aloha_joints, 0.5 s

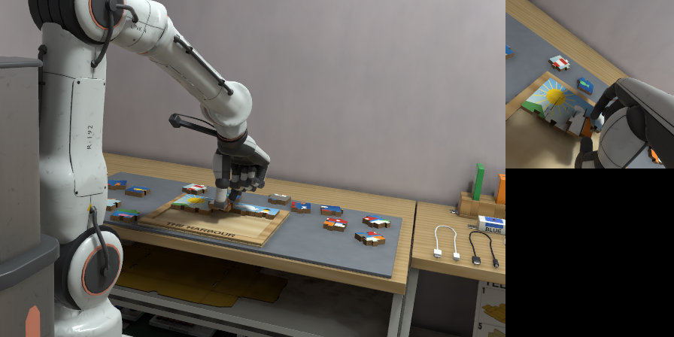R joints 13 -4 122 12 30 -33, 584 -61 39, 2 3 -100, 100 -2 2, 23, tips 24 36 155, 24 98 157, 9 64 89, -14 61 80, -31 59 72. Torso joints 310. Base. Camera -592 -445 434, 93 27 -24, 29 -95 8
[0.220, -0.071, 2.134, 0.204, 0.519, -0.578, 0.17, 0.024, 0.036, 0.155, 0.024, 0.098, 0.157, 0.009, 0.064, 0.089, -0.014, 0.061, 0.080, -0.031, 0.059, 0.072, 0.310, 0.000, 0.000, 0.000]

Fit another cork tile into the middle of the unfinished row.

[0.211, -0.061, 2.138, 0.179, 0.496, -0.538, 0.06, 0.025, 0.051, 0.150, 0.026, 0.084, 0.151, 0.009, 0.064, 0.088, -0.014, 0.060, 0.080, -0.030, 0.059, 0.073, 0.310, 0.000, 0.000, 0.000]
